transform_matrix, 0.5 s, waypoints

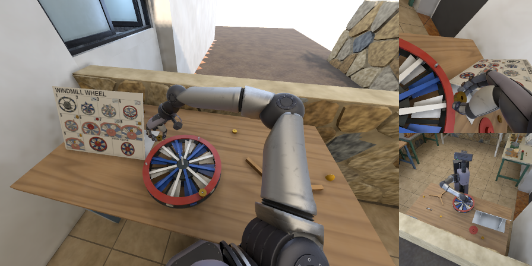R 523 -45 140, 0 -1 -100, 37 93 -1, 17, tips 13 23 105, 20 52 105, 6 54 105, -8 36 47. Base. Head -26 46. Camera 125 -36 540, 63 -30 -72, -43 -90 0
matrix: -0.930 0.368 -0.001 0.523 0.368 0.930 -0.012 -0.045 -0.003 -0.011 -1.000 0.140; gripper: 0.017; thumb: 0.013 0.023 0.105; index: 0.020 0.052 0.105; middle: 0.006 0.054 0.105; ring: -0.008 0.036 0.047
base: 0.000 0.000 0.000
head: -0.448 0.798

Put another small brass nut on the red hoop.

matrix: -0.929 0.369 0.000 0.522 0.369 0.929 -0.012 -0.046 -0.005 -0.011 -1.000 0.140; gripper: 0.003; thumb: 0.014 0.040 0.100; index: 0.019 0.044 0.102; middle: 0.005 0.047 0.102
base: -0.064 0.013 0.135
head: -0.447 0.798
